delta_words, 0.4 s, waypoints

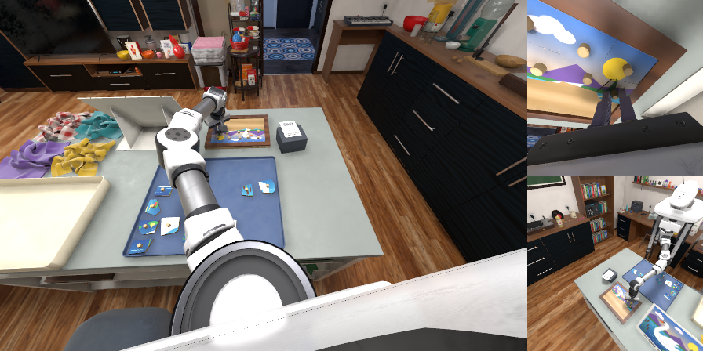R -234 573 721, -23 93 28, -77 1 -64, 15. Base. Camera 610, 0 80 60, 100 0 0

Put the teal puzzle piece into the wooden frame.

R right 2 up 13 near 4 tipaway 0 open 10 B500500500
